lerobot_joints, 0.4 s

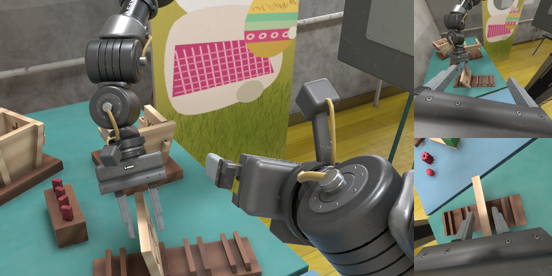R joints 86 28 -115 87 -37 14 -102, 555 -110 110, -2 51 -86, 96 -23 -16, 38. L joints 65 47 -55 104 -59 36 -142, 480 129 340, -19 -91 -38, -92 30 -25, 110. Torso joints 777. Base. Camera 719 486 617, -37 -79 -48, -90 43 0
{"right_j1.pos": 86.0, "right_j2.pos": 27.8, "right_j3.pos": -114.8, "right_j4.pos": 87.1, "right_j5.pos": -37.1, "right_j6.pos": 13.8, "right_j7.pos": -101.8, "right_grip.pos": 34, "left_j1.pos": 64.6, "left_j2.pos": 47.2, "left_j3.pos": -55.2, "left_j4.pos": 104.1, "left_j5.pos": -59.3, "left_j6.pos": 36.2, "left_j7.pos": -142.2, "left_grip.pos": 100, "t1.pos": 777.1, "forward.pos": 0.0, "left.pos": 0.0, "turn_left.pos": 0.0}

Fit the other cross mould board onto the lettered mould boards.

{"right_j1.pos": 84.8, "right_j2.pos": 27.4, "right_j3.pos": -115.1, "right_j4.pos": 86.2, "right_j5.pos": -36.5, "right_j6.pos": 13.3, "right_j7.pos": -102.4, "right_grip.pos": 34, "left_j1.pos": 64.6, "left_j2.pos": 47.2, "left_j3.pos": -55.2, "left_j4.pos": 104.0, "left_j5.pos": -59.3, "left_j6.pos": 36.3, "left_j7.pos": -142.3, "left_grip.pos": 100, "t1.pos": 777.1, "forward.pos": 0.1, "left.pos": 0.0, "turn_left.pos": 0.0}
